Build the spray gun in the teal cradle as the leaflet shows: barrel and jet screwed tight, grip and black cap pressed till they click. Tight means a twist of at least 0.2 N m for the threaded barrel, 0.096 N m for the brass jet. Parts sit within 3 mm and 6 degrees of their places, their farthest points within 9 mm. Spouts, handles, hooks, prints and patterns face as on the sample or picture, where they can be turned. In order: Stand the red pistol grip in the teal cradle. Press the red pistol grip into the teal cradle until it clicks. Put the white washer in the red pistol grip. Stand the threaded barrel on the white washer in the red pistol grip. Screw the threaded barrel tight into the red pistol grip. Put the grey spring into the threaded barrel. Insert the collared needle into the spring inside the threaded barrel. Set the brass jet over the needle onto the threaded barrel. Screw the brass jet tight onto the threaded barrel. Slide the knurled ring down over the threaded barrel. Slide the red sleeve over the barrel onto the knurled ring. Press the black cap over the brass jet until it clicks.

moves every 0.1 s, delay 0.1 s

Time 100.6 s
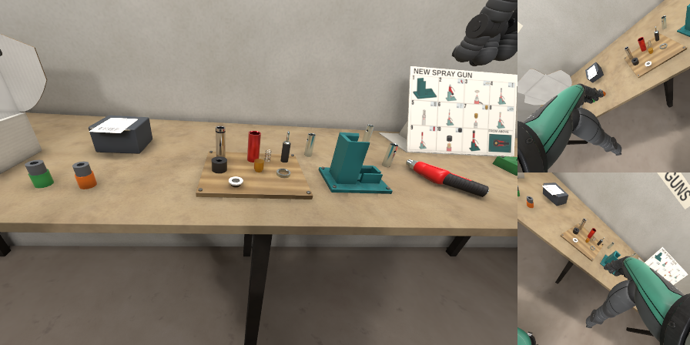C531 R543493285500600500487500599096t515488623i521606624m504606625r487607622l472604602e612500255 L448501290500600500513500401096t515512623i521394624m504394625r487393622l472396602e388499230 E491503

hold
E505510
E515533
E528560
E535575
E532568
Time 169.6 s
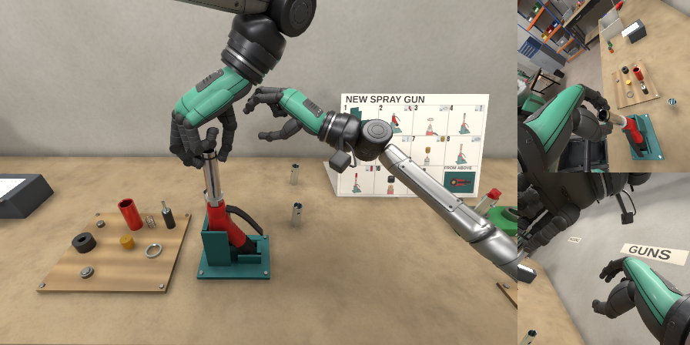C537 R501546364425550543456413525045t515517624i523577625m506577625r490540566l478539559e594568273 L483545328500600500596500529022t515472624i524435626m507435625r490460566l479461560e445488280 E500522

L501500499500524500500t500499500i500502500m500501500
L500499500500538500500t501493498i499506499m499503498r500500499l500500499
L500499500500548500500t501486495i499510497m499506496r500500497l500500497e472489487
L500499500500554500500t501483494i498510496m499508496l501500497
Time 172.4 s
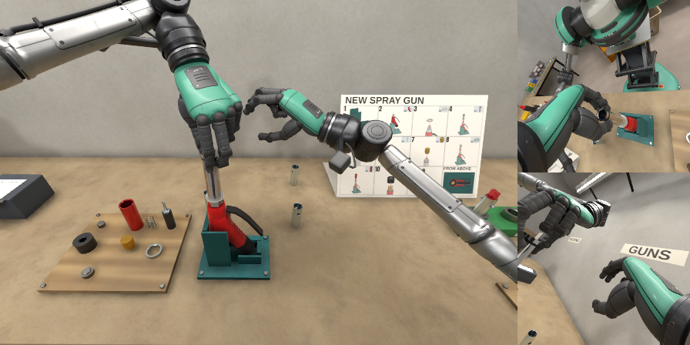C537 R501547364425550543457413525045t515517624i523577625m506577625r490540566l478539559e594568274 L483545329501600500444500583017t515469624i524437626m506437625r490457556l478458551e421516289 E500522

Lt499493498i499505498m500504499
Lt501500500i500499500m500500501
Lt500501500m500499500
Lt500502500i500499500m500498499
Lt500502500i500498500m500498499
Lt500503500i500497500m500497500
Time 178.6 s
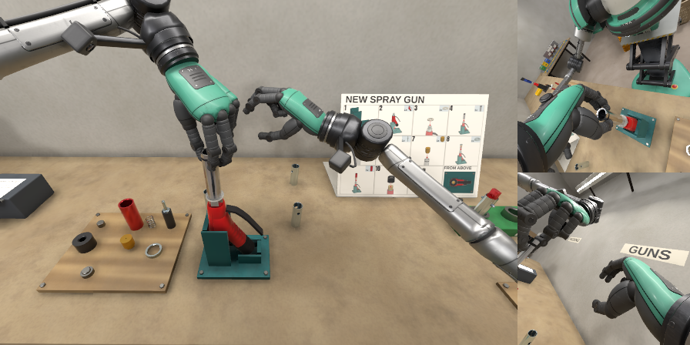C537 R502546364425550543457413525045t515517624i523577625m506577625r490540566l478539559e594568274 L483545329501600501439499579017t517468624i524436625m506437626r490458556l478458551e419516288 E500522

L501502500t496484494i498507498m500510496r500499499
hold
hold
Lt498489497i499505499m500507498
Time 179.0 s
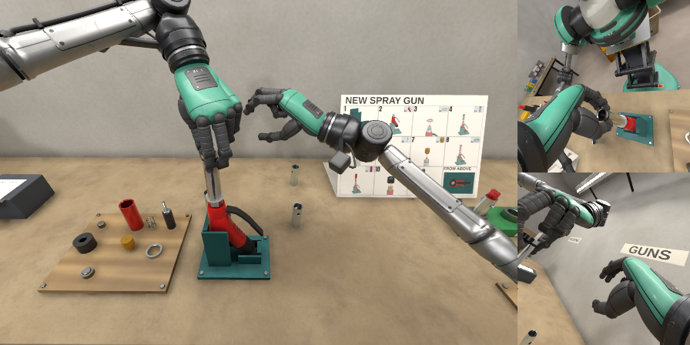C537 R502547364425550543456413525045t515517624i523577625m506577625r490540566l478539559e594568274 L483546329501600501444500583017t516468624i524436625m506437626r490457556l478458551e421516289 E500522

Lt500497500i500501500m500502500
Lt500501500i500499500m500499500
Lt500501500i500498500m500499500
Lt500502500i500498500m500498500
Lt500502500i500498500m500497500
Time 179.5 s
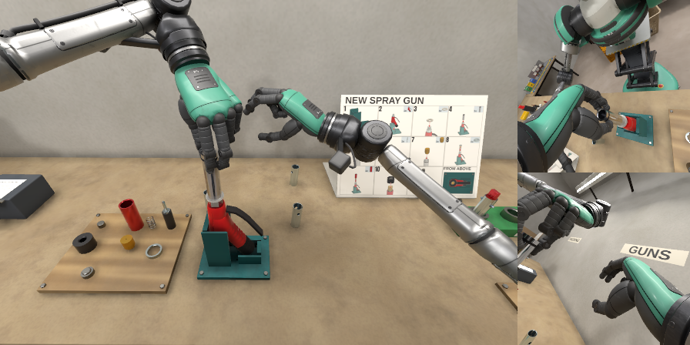C537 R501547364425550543457413525045t515517624i523577625m506577625r490540566l478539559e594568273 L483546329500600501444500583021t516470624i524434625m506435626r490457556l478458551e421516289 E500522

Lt500505500i500495500m500495500r500502502l500501501
Lm500496499r500503504l501503503
Lt499504500i500498500r500500505l500501504
Lr500501504l500501503
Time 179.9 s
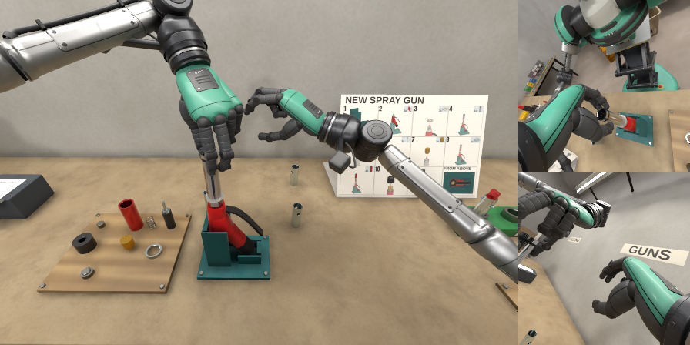C537 R501547364425550543457413525045t515517624i523577625m506577625r490540566l478539559e594568273 L483546328500600500444500583030t516475624i524429626m506430625r490460558l478460553e421516289 E500522

L500499499500496500500r500499505l500500502
L500499500500484500500l500500503
L500499501500471500500r500499503
L499500501500458500500r500500502l500500503e463496480
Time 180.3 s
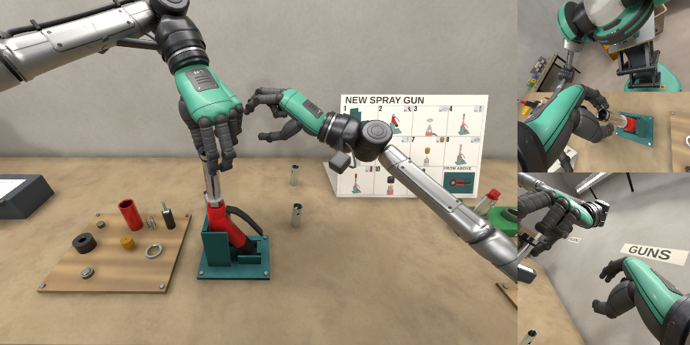C537 R501547364425550543457413525045t515517624i523577625m506577625r490540566l478539559e594568273 L483546328500600500432500573031t515476624i524430625m506430625r490459564l478460557e416516287 E500522

L499499500501449500500l501500502
L498498499501445499500r500501501
Re500500501 L499499499501445499500r500501501l501500501e462491468
L499499500500445499500
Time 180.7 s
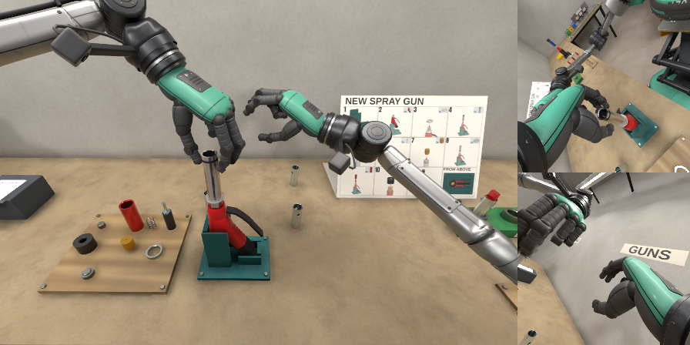C537 R502547365425550543457413525045t515517624i523577625m506577625r490540566l478539559e594568274 L483546329499600500401499511031t515476624i524430625m506430625r490459565l479460559e400514276 E500522

L500499500500445499500l500501501
L500498499501446499500e489477476
L500498498501447499500
L501498498500448500500
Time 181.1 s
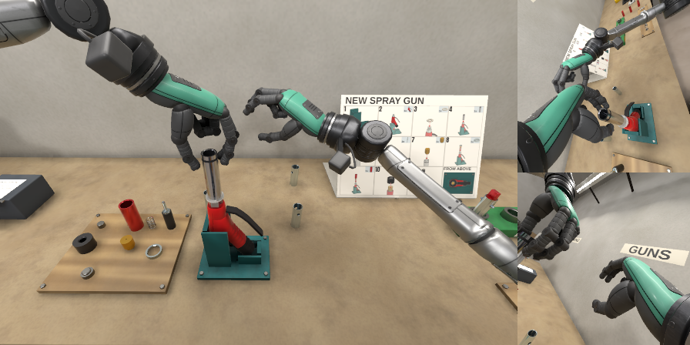C537 R501547364425550543457413525045t515517624i523577625m506577625r490540566l478539559e594568273 L483546328500600500422500438031t515476624i524430625m506430625r490460566l478461560e394505265 E500522

L501499499500448500500e517469497
L501499499500446500500
L501499499500445500500e535466507
L501499499500445500500
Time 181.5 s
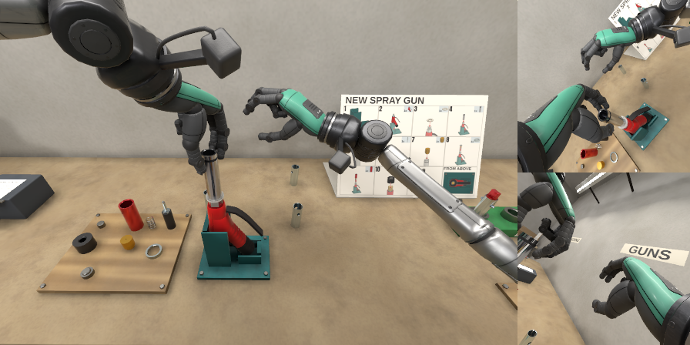C537 R502547364425550543457413525045t515517624i523577625m506577625r490540566l478539559e594568273 L483546328501600500485500401031t515476624i524430625m506430625r490460566l478461560e403493266 E500522

L501499500500444501500e546481519
L501500499499444501500
L501500499499445501500
L502499499499445501500e554489514
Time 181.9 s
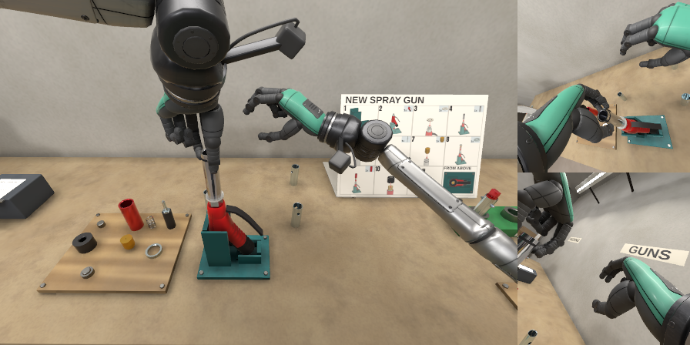C537 R501546364425550543457413525045t515517624i523577625m506577625r490540566l478539559e594568273 L482546328501600500560499420031t515476624i524430625m506430625r490460566l478461560e422486273 E500522

L502500498499444501500
L502500498499444500500e545501513
L501501499499447500500t500497500i500503500m500502500
L500500500499454500500t500495500i500505500m500504500
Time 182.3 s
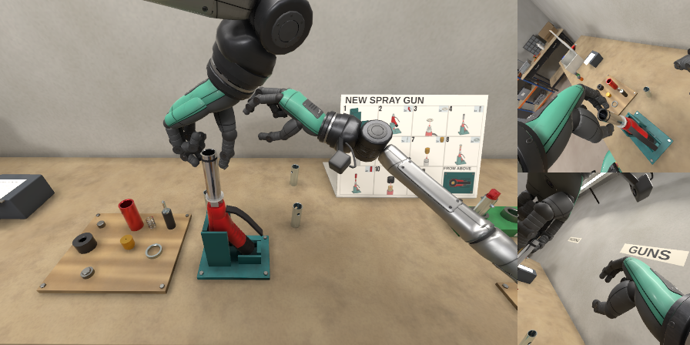C537 R501547364425550543457413525045t515517624i523577625m506577625r490540566l478539559e594568273 L483546328501600500599499487031t515476624i524430625m506430625r490460566l478461560e440486278 E500522

L500500500499464500500i500505500m500504500
L500500500500480500500t500496500i500506500m500504500e511504503
L500500499500495500500t500496500i500501500m500504500
L500499499500512500500t500496500m500504500
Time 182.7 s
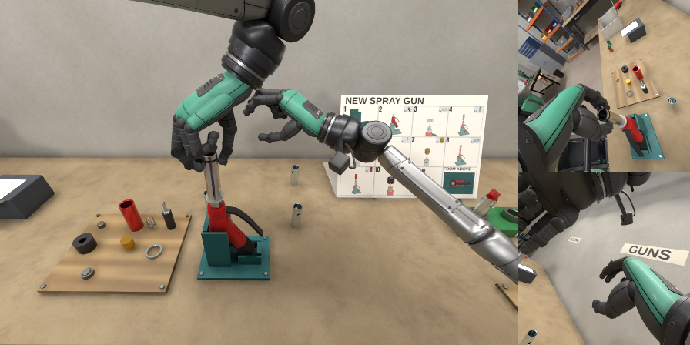C537 R501547364425550543457413525045t515517624i523577625m506577625r490540566l478539559e594568273 L483546328500600500596500529021t515471624i524435626m506435625r490460566l478461560e445488280 E500522

L500499499500527500500t500501500m500505500
L500499499500541500500t500496499i499505499m500502499l501500499
L500499500501550500500t501487495i499510497m500505497r500500497l501499498e470489487
L499500500501554500500t502478492i498514496m500508496l501500497
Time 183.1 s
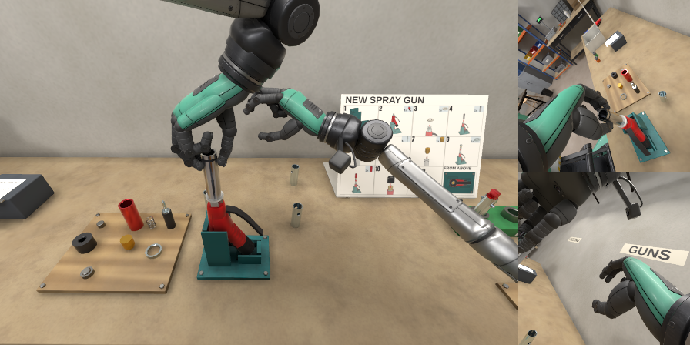C537 R501546364425550543457413525045t515517624i523577625m506577625r490540566l478539559e594568273 L483546328500600500599500486019t515470624i524435626m506437625r490460566l479461560e437485277 E500522

L499499500501555500500t502476492i498514496m500510496r500500497l501500497e458495484
L499499501500555500500t502477492r500500497l501500497
L499499501500554500500m500509496r500500497
L499499502501554500500i498512496r500500497l500500498e450516485
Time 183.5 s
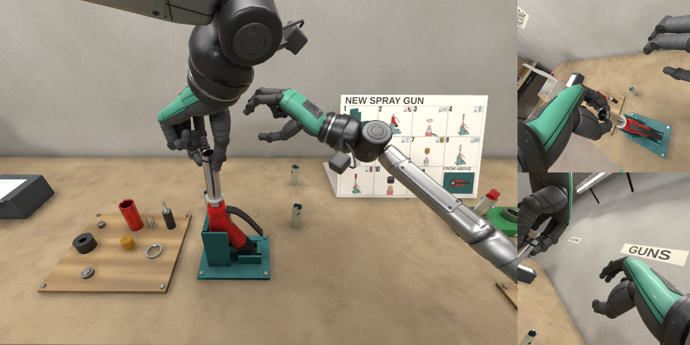C537 R502547364425550543457413525045t515517624i523577625m506577625r490540566l478539559e594568274 L483546328500600500560499420017t514469624i524437626m506438625r490460562l479461556e418486271 E500522

L499499502501554500500t503477492r500500497l500500498
L499499502500555500500
L499500502500555500500r500499497l500499498e461531489
L499500503500553500500
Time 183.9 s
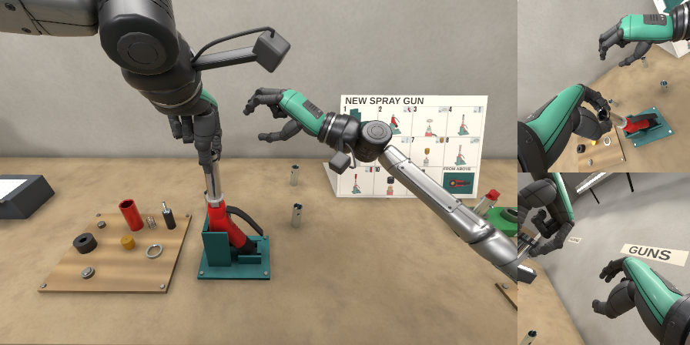C537 R502547364425550543457413525045t515517624i523577625m506577625r490540566l478539559e594568274 L483546328500600499485499401017t514469624i524437625m506438625r490460559l479461554e400497266 E500522

L499500502500552500500
L499501503500552500500t503477491r500499499l500499499
L500501503500552499500
L500501502499553499500e506522518
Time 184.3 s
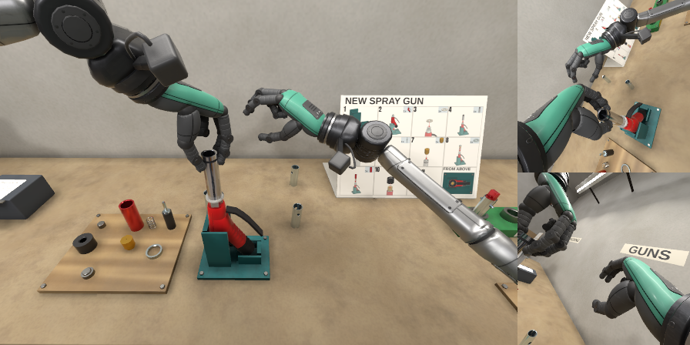C537 R502547364425550543457413525045t515517624i523577625m506577625r490540566l478539559e594568274 L483546328499600501422500438017t516469624i525437626m506438624r490459557l478459552e394509268 E500522

L500501502499554500500r499499499l500499499
L501501502499555500500e524512529
L502501501498556500500t499479492i497515495r499499499
L502501499498556500500
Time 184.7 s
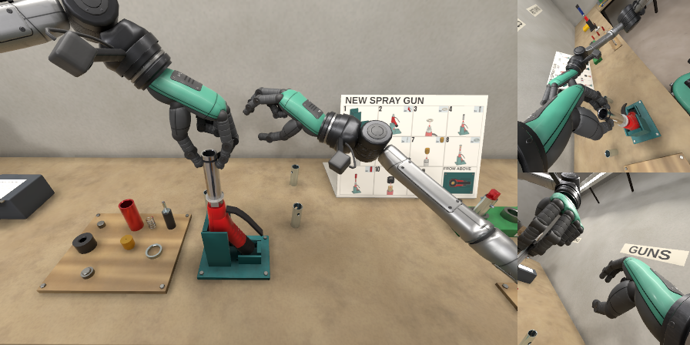C537 R501546364425550543457413525045t515517624i523577625m506577625r490540566l478539559e594568273 L483546329500600502400500509016t519468623i524434626m506440624r490458556l478458551e403514278 E500522

L502501498499556500500t497480493i497517495m500505498r500499500e545505530
L501501497499549500500t495479492i498518494
L501500496499540501500t492480493m501501500
L499500495499525501500
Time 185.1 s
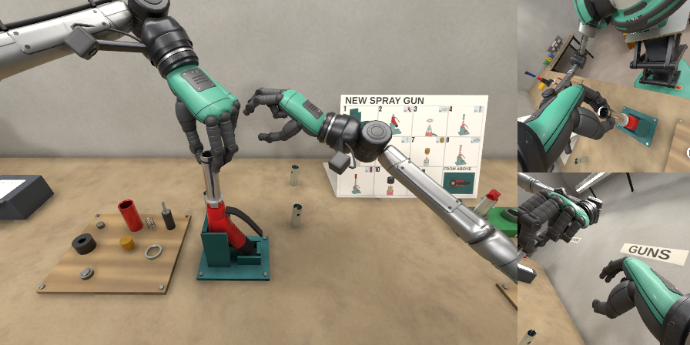C537 R501547365425550543457413525045t515517624i523577625m506577625r490540566l478539559e594568273 L483546329501600501431500573013t519467623i523433626m505444623r490457556l478458551e419517288 E500522

hold
Lt496479492m500497501
Lt501481493m500498501
Lt502484494i498515495
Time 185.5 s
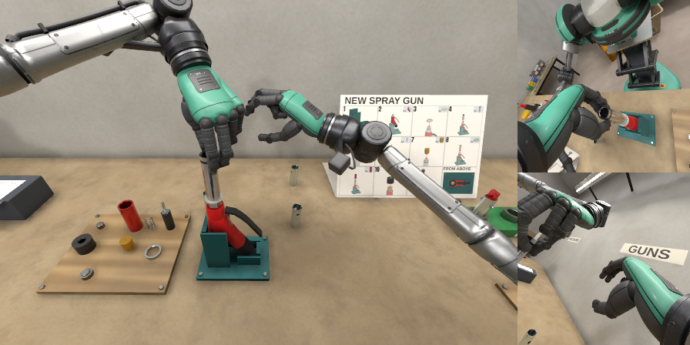C537 R501547364425550543457413525045t515517624i523577625m506577625r490540566l478539559e594568273 L484546329501600501443500582012t512466623i524434626m506444623r490457556l478458551e421517289 E500522

Lt501493498i499506498m501500500
Lt501500500i500499500m500501500
Lt501501500m500500499
Lt501501500i501498500m500499500
Lt500502500i500498500m500497500
Lt501504500i500496500m501494500
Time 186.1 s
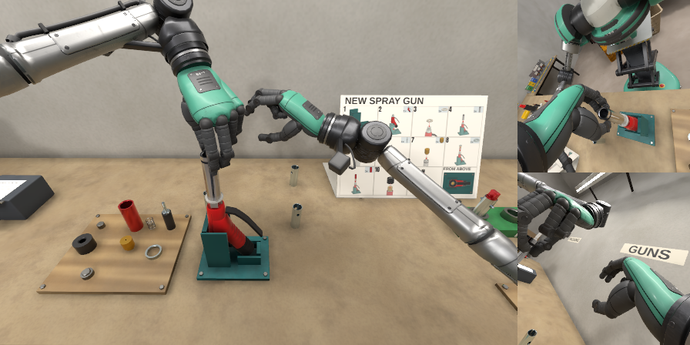C537 R501547364425550543457413525045t515517624i523577625m506577625r490540566l478539559e594568273 L484546329501600501443500582016t512469623i524432626m505443623r490457556l478458551e421517289 E500522

Lt502507501i500496500m501488502r500502504l500500503
Li500499500m501486503r500501504l501502505
Lm501488502r500502507l501503505
L501500500t501502500m500496501l501502504
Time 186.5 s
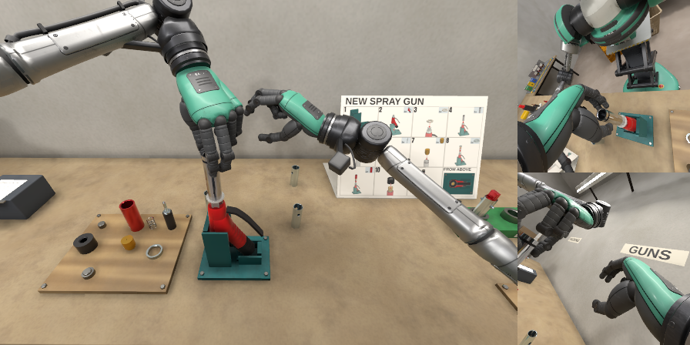C537 R502547365425550543456413525045t515517624i523577625m506577625r490540566l478539559e594568274 L483546329501600500443500582031t514475624i524429626m506429625r490459561l479460555e421517289 E500522

L501500500500490500500m500501500r500501505l500500503
L500500500500477500500i500501500m500503500r500500502l500500502e479498491
L498499500500463500500r500500502l500500502
L498499500500453500500m500501500e460497478
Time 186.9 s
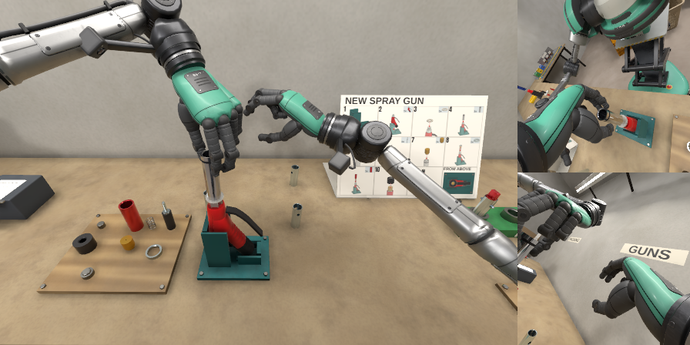C537 R501547364425550543457413525045t515517624i523577625m506577625r490540566l478539559e594568273 L483547329500600500422500562031t515476624i523430626m507429625r490460565l478461558e414516286 E500522

L499499500500448500500
L499499500500447499500t500499500i500503499m500502500e462492471
L499498500501453499500t500496500i500506499m500505500
L500498499501462499500i500506500
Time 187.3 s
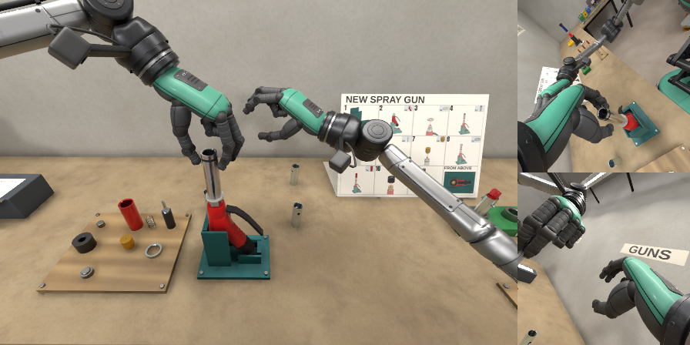C537 R502546364425550543457413525045t515517624i523577625m506577625r490540566l478539559e594568273 L483546329500600500400500496028t515475624i524433625m507432625r490460566l478461559e399513275 E500522

L500499499500477499500t500496500i500499500m500505500
Lt500497500m500505500
L500500501500509500500t500497500m500505500e504498503
L501500500500523500500t500497500m500505500
